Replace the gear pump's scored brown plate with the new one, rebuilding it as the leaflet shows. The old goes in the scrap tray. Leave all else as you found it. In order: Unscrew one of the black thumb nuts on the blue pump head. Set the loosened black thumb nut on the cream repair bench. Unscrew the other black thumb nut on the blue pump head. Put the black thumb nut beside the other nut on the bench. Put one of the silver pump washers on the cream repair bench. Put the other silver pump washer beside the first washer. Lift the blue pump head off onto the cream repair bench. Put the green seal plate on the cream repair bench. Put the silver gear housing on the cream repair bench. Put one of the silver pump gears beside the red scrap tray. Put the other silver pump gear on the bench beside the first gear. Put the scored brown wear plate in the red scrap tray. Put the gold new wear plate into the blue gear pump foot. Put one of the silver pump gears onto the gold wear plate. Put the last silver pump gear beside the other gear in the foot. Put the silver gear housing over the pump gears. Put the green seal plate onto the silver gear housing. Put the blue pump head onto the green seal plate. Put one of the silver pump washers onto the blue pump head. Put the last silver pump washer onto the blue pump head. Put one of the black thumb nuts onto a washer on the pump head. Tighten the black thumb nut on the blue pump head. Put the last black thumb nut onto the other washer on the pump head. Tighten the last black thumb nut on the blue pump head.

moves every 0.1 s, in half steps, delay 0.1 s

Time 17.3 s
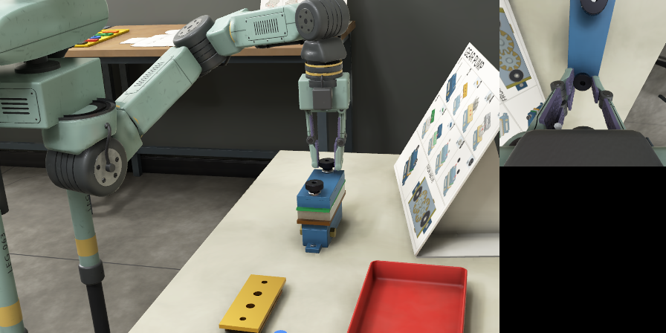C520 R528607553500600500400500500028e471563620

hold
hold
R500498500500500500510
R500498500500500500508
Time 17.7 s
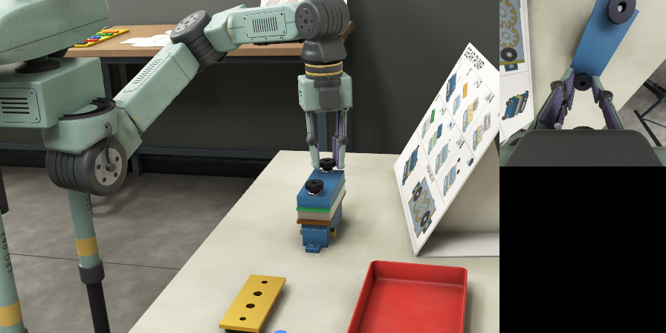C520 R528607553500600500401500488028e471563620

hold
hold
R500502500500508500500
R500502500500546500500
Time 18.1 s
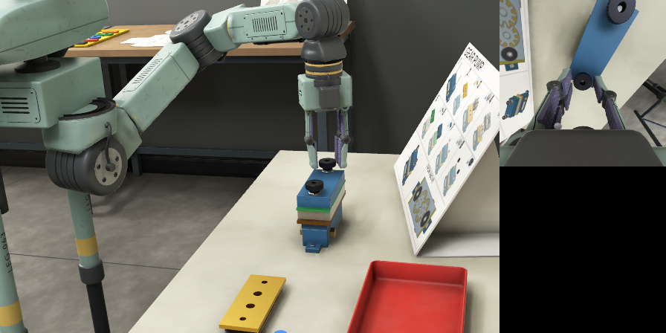C520 R528607553500600500401500488036e471562620

R500500500500588500500
R500500500500610500500
R500500500500612500500e526550505
R500500500500614500500
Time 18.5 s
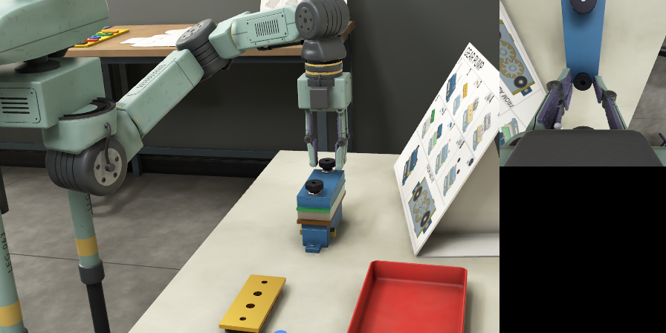C520 R528607553500600500408500540036e474568621

R500502500500614500500e510516500
R500500500501616498500e496490499
R500500500501616498500e496492499
R500500500500614500500e498496499
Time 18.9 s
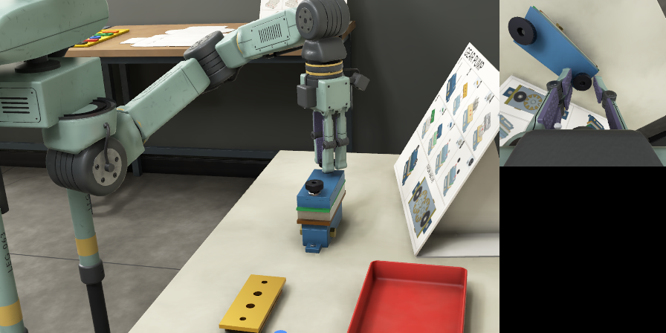C520 R528607553500600500477500597036e476573621

R501500498500614500500e503504500
R500500500500614500500e500500500
R498500499500614500500e502504501
R500500500500614500500e500500500
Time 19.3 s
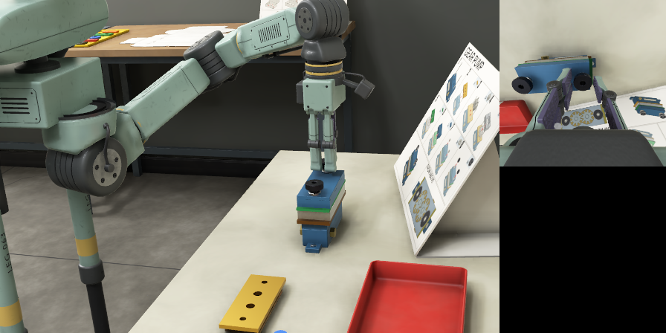C520 R528607552500600500548500588036e476573621

R500500500500614500500e500500500
R500500500500612500500e494492501
R500500500500612500500e502504501
R500500500500616500500e500500500
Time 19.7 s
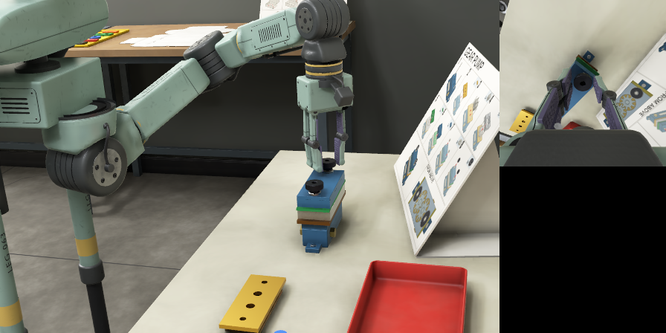C520 R528607553500600500597500526036e476573621

R500500500500616500500e503506500
R500500500500612500500e497496500
R500500500500614500500e502506501
R500500500500616500500e499498502
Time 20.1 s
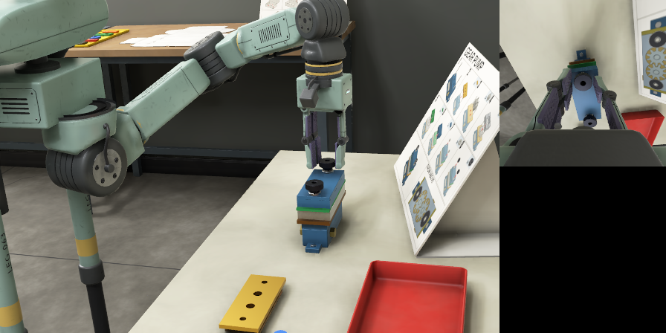C520 R528607553500600500578500437036e477573621

R500500500500614500500e503504500
R500500500500614500500e497496500
R500500500500614500500e499500502
R500500500500614500500e497494500
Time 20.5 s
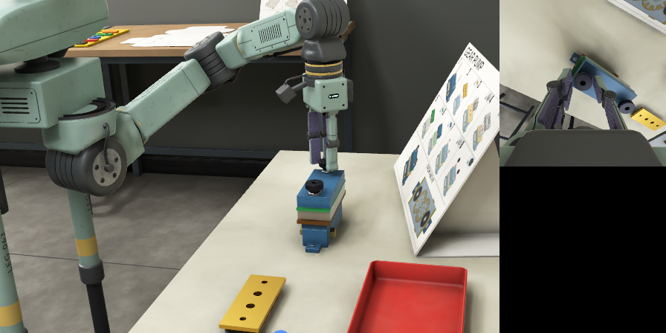C520 R528607553500600500507500400036e477573621

R500500500500606500500
R500500500500568500500
R500500500500528500500
hold
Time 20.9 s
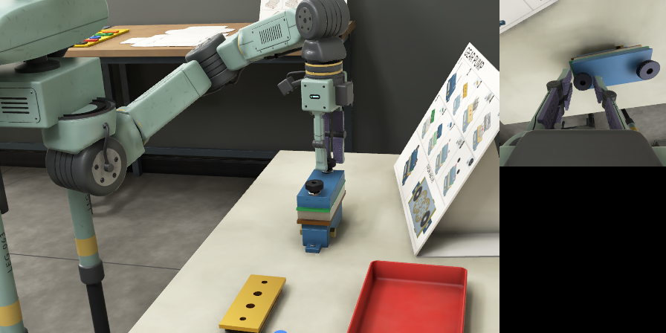C520 R528607553500600500448500414036e478575621

R500500500500500500487
hold
hold
hold
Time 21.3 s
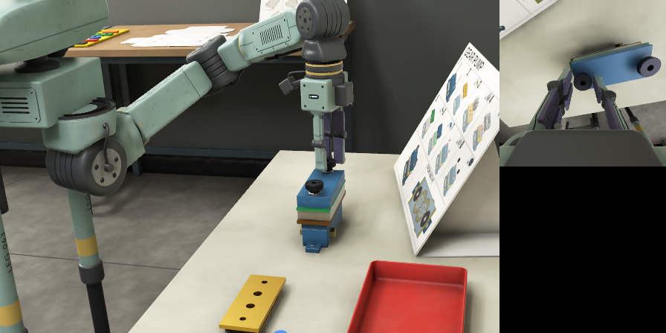C520 R528607553500600500448500415030e478575621

hold
hold
R500500500501500498492
hold
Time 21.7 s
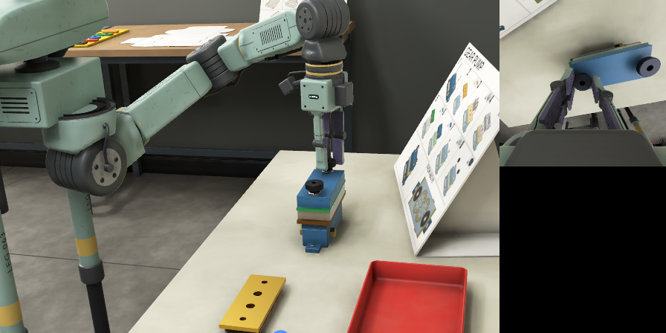C520 R528607552500600500448500415028e478575621

R500500500500492500500
R502500501500454500500e487476500
R502500501500412500500
R502500501500390500500
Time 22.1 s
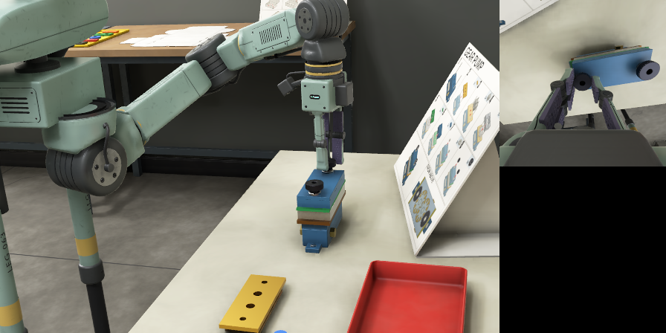C520 R528607552500600500459500409028e477574621

R502500501500386500500
R502500501500384500500e481468496
R502500501500384500500e488480496
R500500503500384500500e499500502
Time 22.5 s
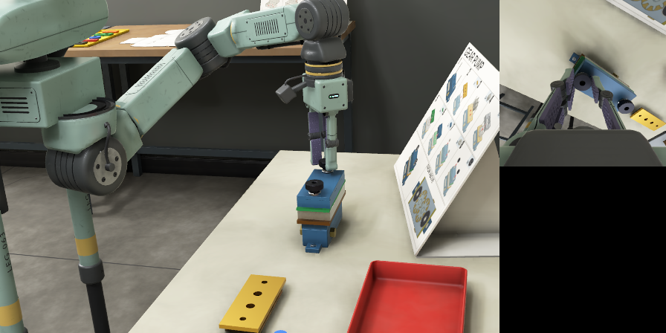C520 R528607552500600500547500412028e472565621

R499500502500386500500
R499500502500388500500e497498500
R499500502500388500500e500502500
R499500502500386500500e502506501
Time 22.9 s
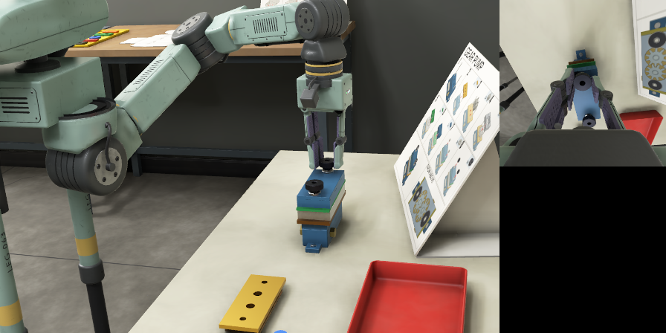C520 R528607552500600500594500465028e472564620

R499500502500386500500e500504503
R499500502500384500500e499500502
R499500502500386500500e500504503
R499500502499384502500e499500502
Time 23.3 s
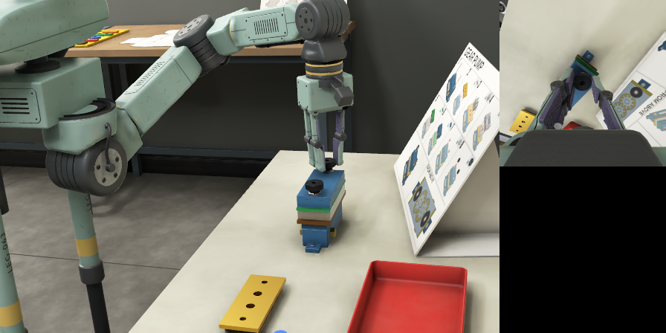C520 R528607552500600500590500544028e472565620

R499500502499386502500e499502502
R497500500500382500500e502504501
R498500499500386500500e500500500
R498500499500386500500e497496500
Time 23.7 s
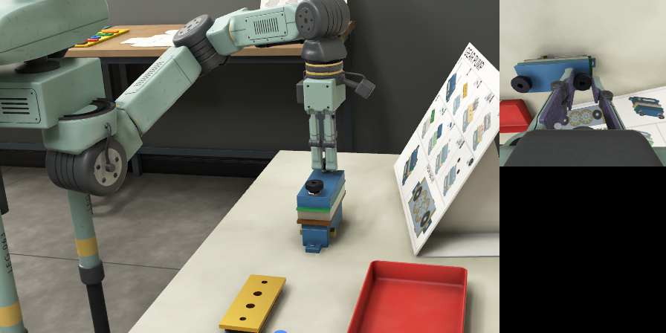C520 R528607553500600500527500596028e472565621

R498500499500386500500e496494499
R500500500499386502500e502504501
R500500500499384502500e500500500
R500500500500386500500e502502501
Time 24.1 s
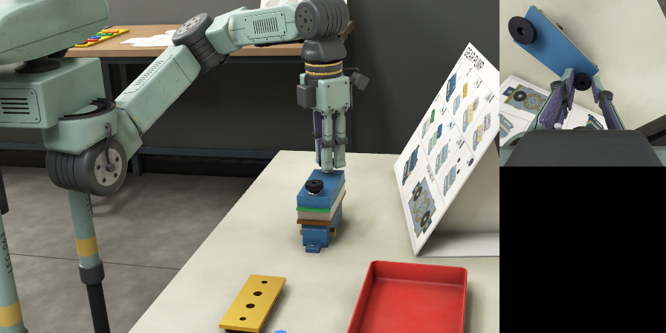C520 R528607553500600500439500579028e472564620

R500500500500386500500e502504501
R500500500500386500500e499500502
R500500500500392500500
R500500500500432500500
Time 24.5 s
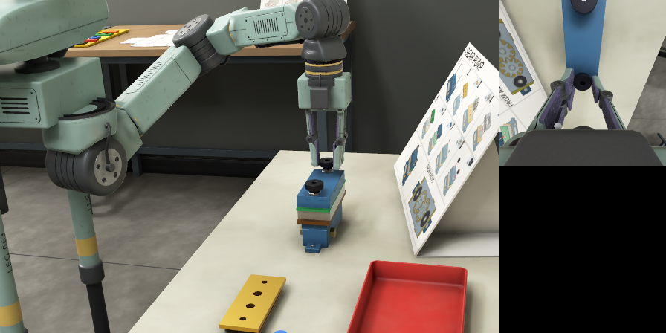C520 R528607553500600500400500510028e471563620

R500500500500472500500
hold
hold
R500500500500500500510
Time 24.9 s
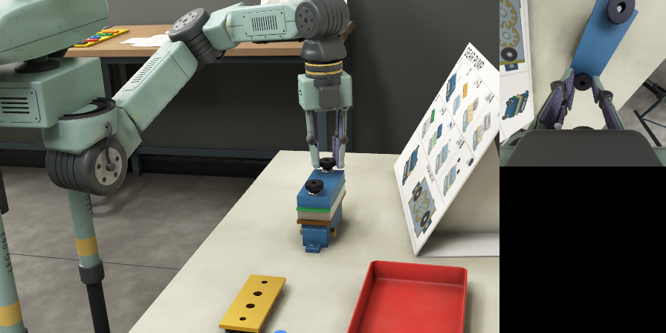C520 R528607553500600500401500488028e470561620

R500500500500500500508
hold
hold
R500500500500508500500
